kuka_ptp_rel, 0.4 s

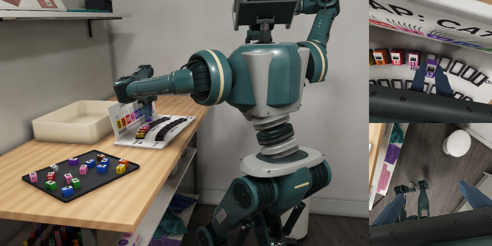R joints -21 137 33 98 -47 88 -150, 416 -296 1136, 0 0 -100, 0 -100 0, 110. L joints 76 39 -74 79 78 -95 81, 544 239 887, 0 0 -100, 68 -73 0, 19. Torso joints 354. Base. Camera -886 775 1314, 85 -43 -29, -46 -89 -4

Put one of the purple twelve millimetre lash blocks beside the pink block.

L: PTP_REL {A1 -1.89, A2 0.02, A3 -0.36, A4 -0.36, A5 -1.12, A6 1.93, A7 0.09}
L: GRIP(15.5)
